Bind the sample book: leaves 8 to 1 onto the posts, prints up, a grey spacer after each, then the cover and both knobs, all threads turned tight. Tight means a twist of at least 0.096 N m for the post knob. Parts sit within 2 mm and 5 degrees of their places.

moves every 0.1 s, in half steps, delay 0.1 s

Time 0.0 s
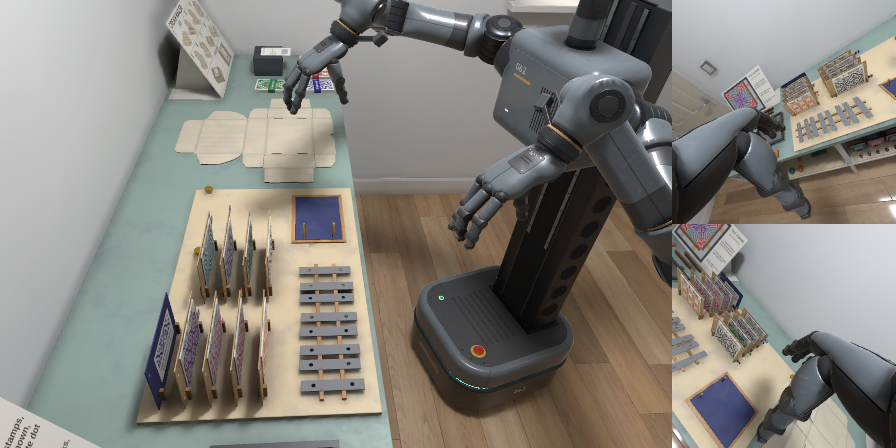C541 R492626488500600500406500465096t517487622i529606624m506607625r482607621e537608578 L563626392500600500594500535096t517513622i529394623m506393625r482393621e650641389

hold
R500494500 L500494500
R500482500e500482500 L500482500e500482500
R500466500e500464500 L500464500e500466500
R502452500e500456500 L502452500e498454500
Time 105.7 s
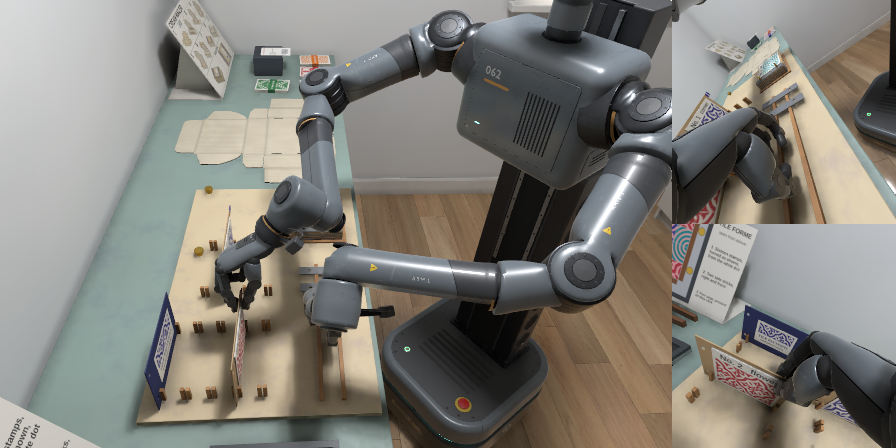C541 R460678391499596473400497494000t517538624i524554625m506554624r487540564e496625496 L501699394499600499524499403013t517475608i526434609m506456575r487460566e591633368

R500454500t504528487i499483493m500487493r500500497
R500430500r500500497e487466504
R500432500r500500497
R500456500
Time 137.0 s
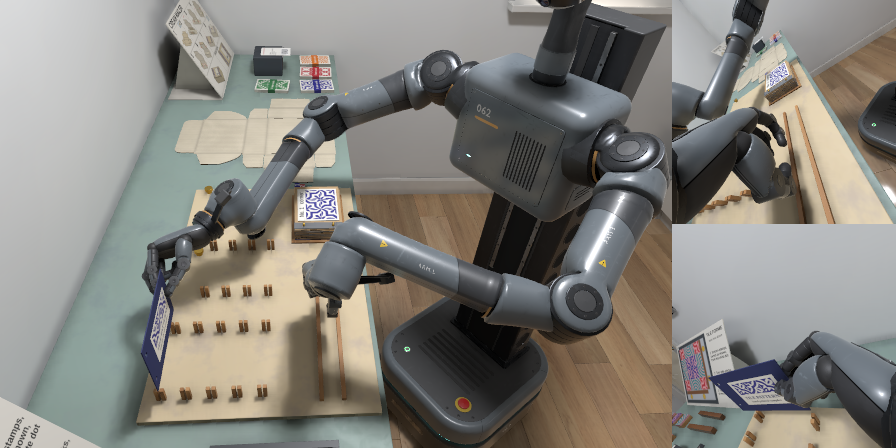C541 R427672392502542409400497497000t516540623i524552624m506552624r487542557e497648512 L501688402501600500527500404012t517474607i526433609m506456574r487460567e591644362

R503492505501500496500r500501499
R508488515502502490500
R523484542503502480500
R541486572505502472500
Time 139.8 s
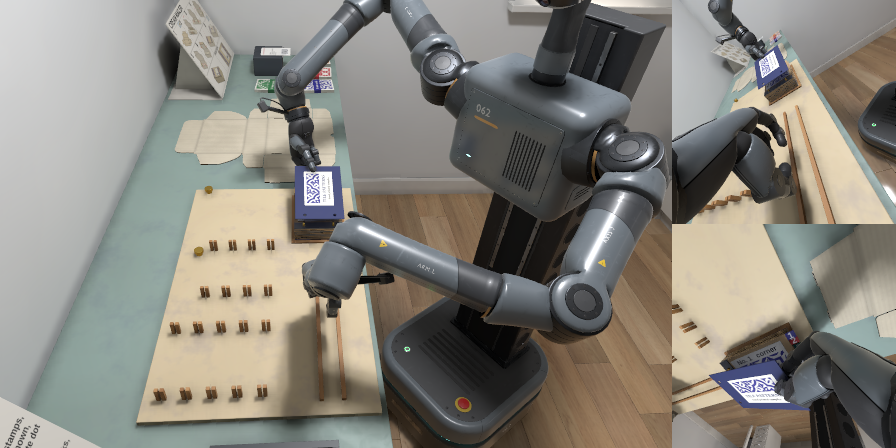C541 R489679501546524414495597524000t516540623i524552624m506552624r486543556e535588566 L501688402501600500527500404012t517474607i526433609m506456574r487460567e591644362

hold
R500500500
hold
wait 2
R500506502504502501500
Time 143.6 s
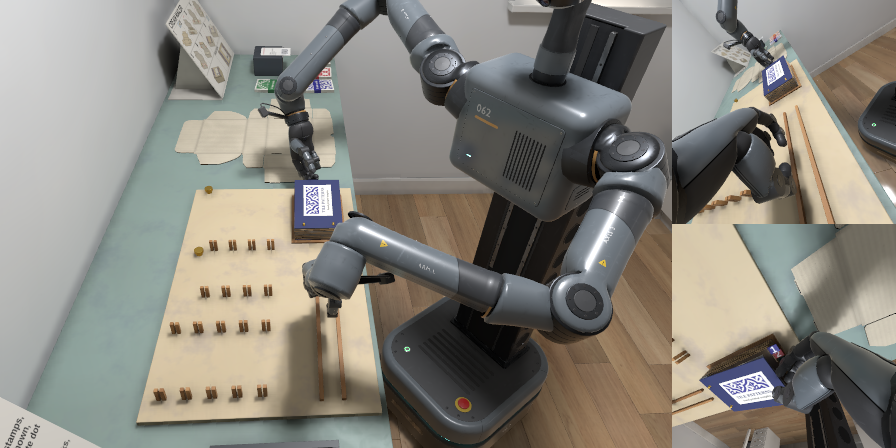C541 R488686510545527415494596527014t516532623i525563624m506562624r487540566e534588566 L501688402501600500527500404012t517474607i526433609m506456574r487460567e591644362

R498480512499480516500t501491500i501508500m500509500
R490468500498474522500m500507500
R480464497498472524500
R470466495498470524500
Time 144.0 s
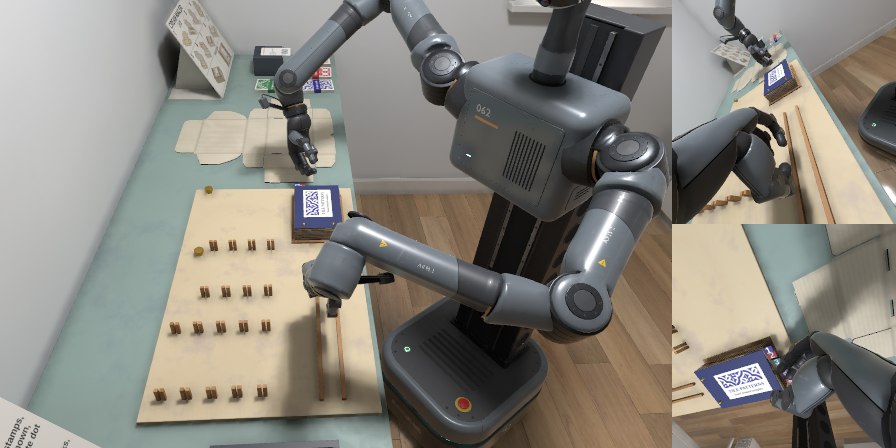C541 R487681513554533423477594524030t517524623i526570624m506570624r487540566e537587567 L501688402501600500527500404012t517474607i526433609m506456574r487460567e591644362

R462470496498470524500
R458478495498472524500
R457486493498472524500
R458492495498472524500
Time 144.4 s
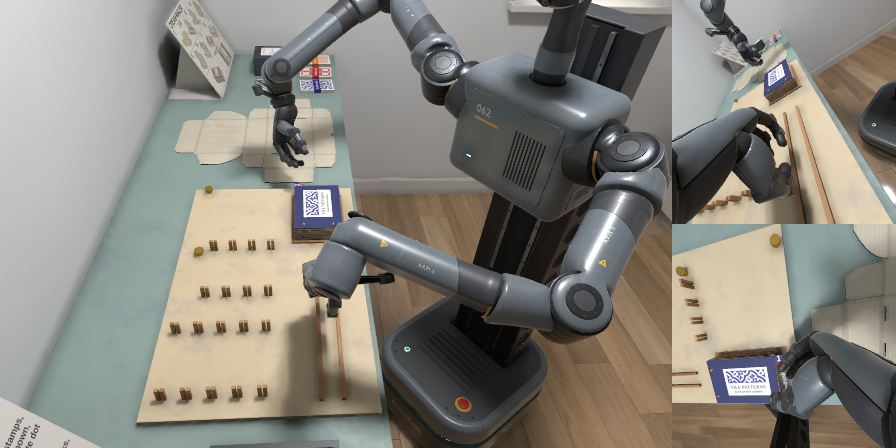C541 R477676512564544437453587514031t517523623i526570624m506570624r487540566e534589566 L501688402501600500527500404012t517474607i526433609m506456574r487460567e591644362

R458496495498472524500
R458498495498472524500
R459498493498472524500
R459498493498472524500
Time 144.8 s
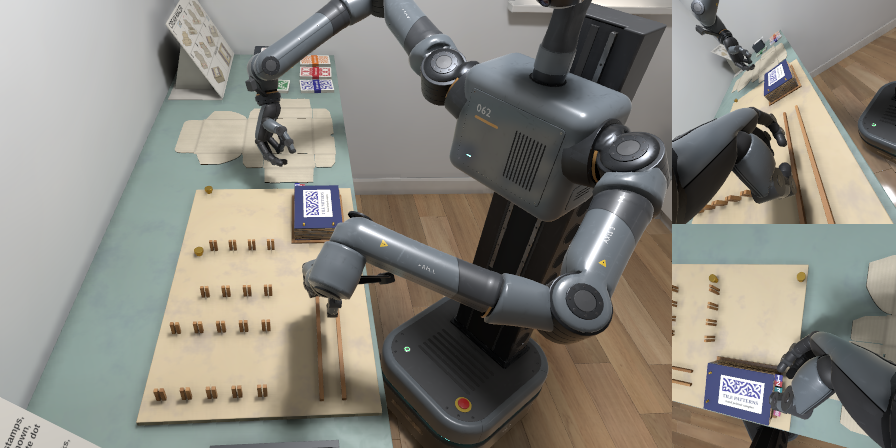C541 R468675511568555451437578501031t517523623i526570624m506570624r487540566e528591564 L501688402501600500527500404012t517474607i526433609m506456574r487460567e591644362

R458498495498472524500
R460498495498472524500
R460496495498472524500
R460496495498472524500
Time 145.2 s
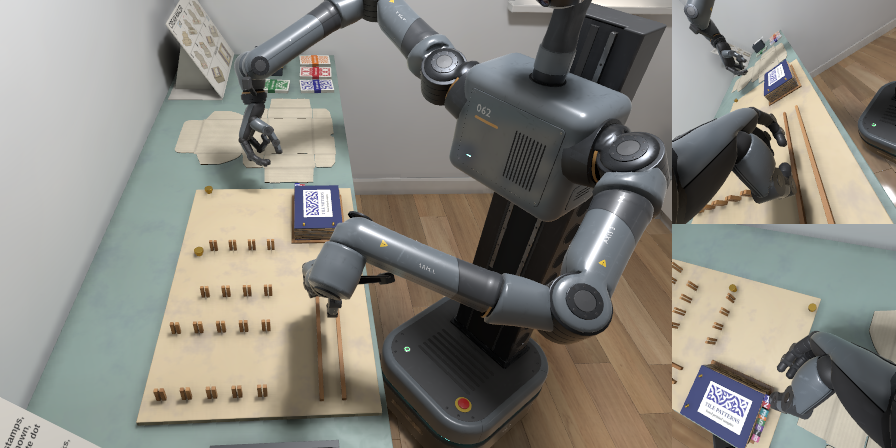C541 R459675511566567465426565484031t517523623i526570624m506570624r487540566e524593562 L501688402501600500527500404012t517474607i526433609m506456574r487460567e591644362

R460498495498472524500
R461498493498472524500
R461498493498472524500
R460496495498472526500
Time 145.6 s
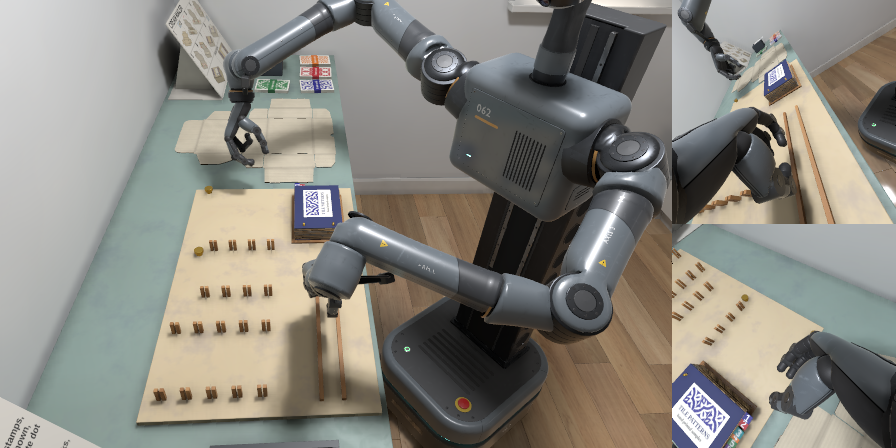C541 R450675510559578478421551466031t517523623i526570624m506570624r487540566e519595560 L501688402501600500527500404012t517474607i526433609m506456574r487460567e591644362

R460496495498472526500
R462498496498472524500
R462500496498472524500
R462498498498472524500
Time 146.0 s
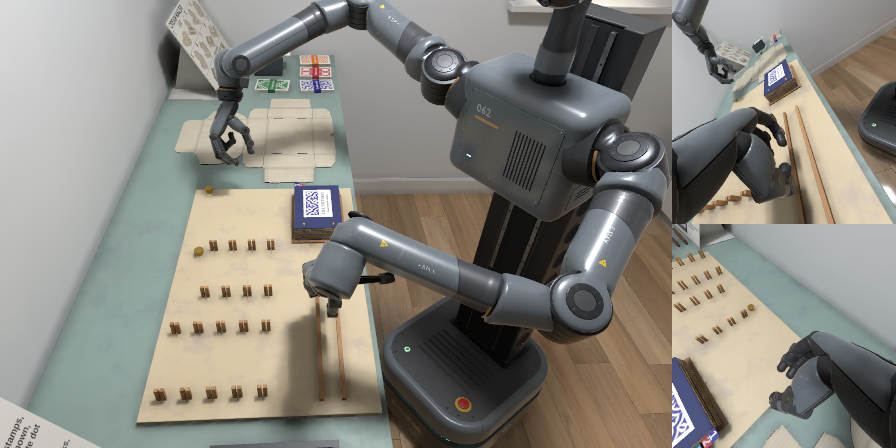C541 R442675510549586487422537450031t517523623i526570624m506570624r487540566e516597557 L501688402501600500527500404012t517474607i526433609m506456574r487460567e591644362

R462498498500472524500
R462498496498472524500
R462498496498472524500
R462500496498472524500
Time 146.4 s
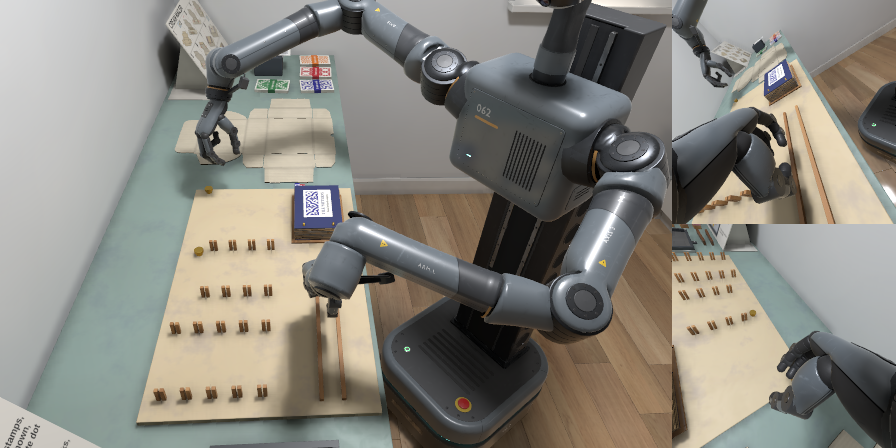C541 R432675509533594496431521431031t517523623i526570624m506570624r487540566e512599555 L501688402501600500527500404012t517474607i526433609m506456574r487460567e591644362

R462500498498472526500
R462498498498472526500
R464498498498472524500
R472512497498472524500e483504483
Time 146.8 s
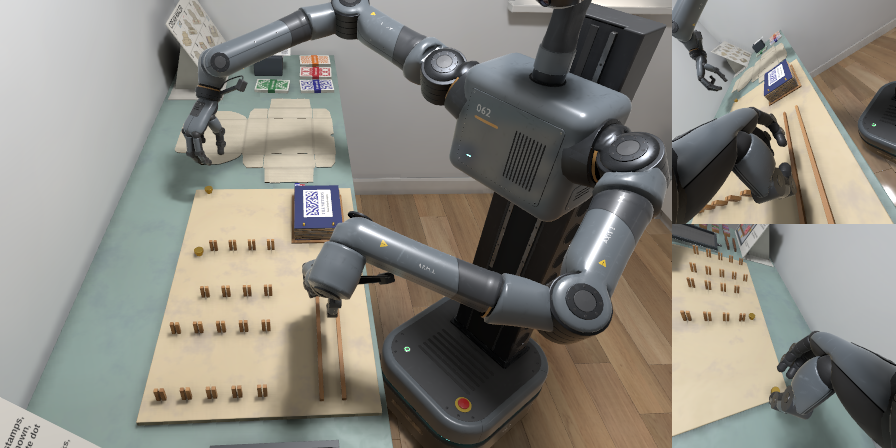C541 R423675509515599500445508417031t517523623i526571624m506570624r487540566e509601552 L501688402501600500527500404012t517474607i526433609m506456574r487460567e591644362

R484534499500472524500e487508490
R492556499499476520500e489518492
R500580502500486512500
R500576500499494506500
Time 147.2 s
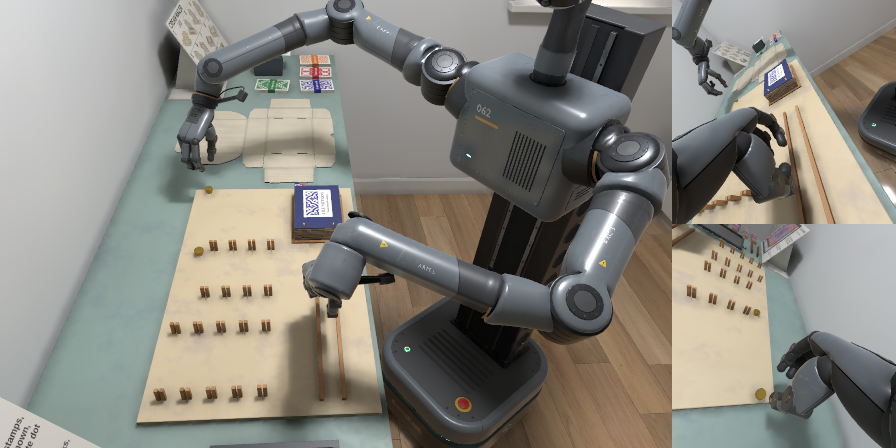C541 R420687509501600501459501409031t517523623i526571624m506571624r487540566e506605549 L501688402501600500527500404012t517474607i526433609m506456574r487460567e591644362

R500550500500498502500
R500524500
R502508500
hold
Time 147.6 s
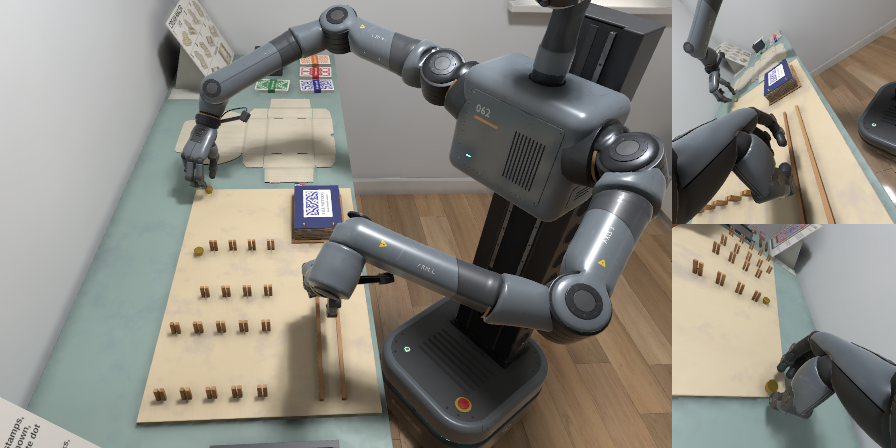C541 R420694509500600500460500408031t517523623i526571624m506571624r487540566e504608548 L501688402501600500527500404012t517474607i526433609m506456574r487460567e591644362

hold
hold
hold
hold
